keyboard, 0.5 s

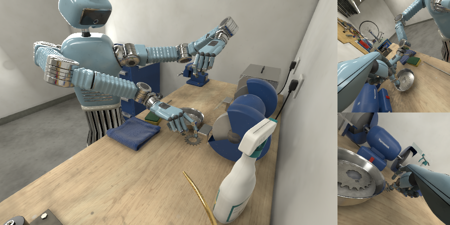R 67 419 525, 25 95 -19, 75 -31 -58, 0, tips 21 92 122, 25 145 127, 7 68 82, -9 63 72, -21 60 62. L 152 236 741, 0 100 0, 69 0 72, 12, tips 17 -63 127, 16 -114 128, 7 -70 82, -10 -63 72, -21 -61 62. Camera 447, 1 52 85, 100 -3 0

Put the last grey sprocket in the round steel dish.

R> a1 f21 w5 q1 j1 L> x2
